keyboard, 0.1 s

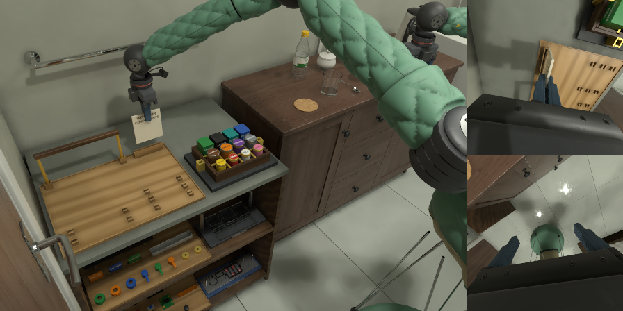R 626 591 1139, 0 100 0, 97 0 26, 110. L -272 702 1020, 0 100 0, 54 0 -84, 3. Base. Camera 1609, 2 65 76, 100 -3 0

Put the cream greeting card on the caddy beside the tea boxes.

R> d1 L> d22 r7 w5 x3
